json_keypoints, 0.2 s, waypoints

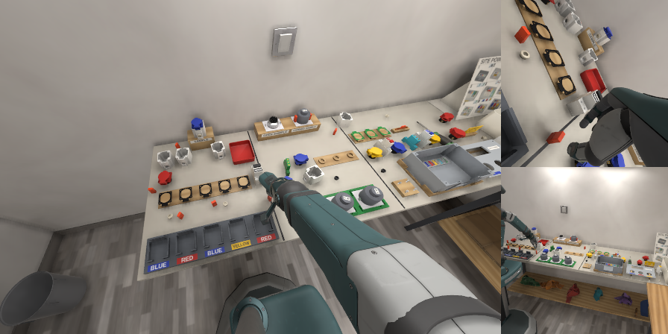R 99 498 79, 26 7 -96, -27 96 0, 16, tips 15 25 124, 15 69 125, 7 43 75. Base. Head 76 55. Camera -43 243 633, 14 56 -82, 97 -24 0
{"arm": {"points": [67.9, 489.0, 194.9, 104.2, 480.1, 79.5, 94.6, 515.0, 79.4], "thumb": [15.2, 24.9, 124.2], "index": [15.3, 68.7, 125.4], "middle": [6.5, 43.4, 74.6]}, "base": [0.0, 0.0, 0.000], "head": [1.328, 0.959]}

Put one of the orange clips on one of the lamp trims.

{"arm": {"points": [66.6, 488.4, 181.8, 102.9, 479.7, 66.3, 93.4, 514.2, 66.3], "thumb": [15.0, 25.2, 123.8], "index": [15.2, 68.1, 125.5], "middle": [6.5, 43.4, 74.7]}}
